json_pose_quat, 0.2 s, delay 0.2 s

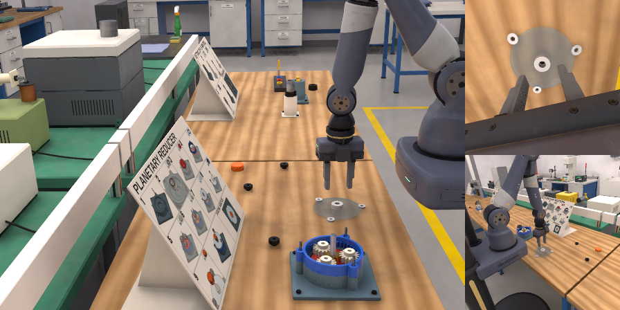R 314 -39 73, 0 0 -100, -100 -9 0, 46. Base. Camera 526 1256 655, 4 -93 -36, -100 -3 -3
{"arm": {"position": [0.314, -0.039, 0.073], "rotation": [0.000, -0.738, 0.675, 0.002], "gripper": 0.046}, "base": [0.000, 0.000, 0.000]}

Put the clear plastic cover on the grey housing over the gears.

{"arm": {"position": [0.314, -0.039, 0.068], "rotation": [0.000, -0.738, 0.675, 0.000]}}
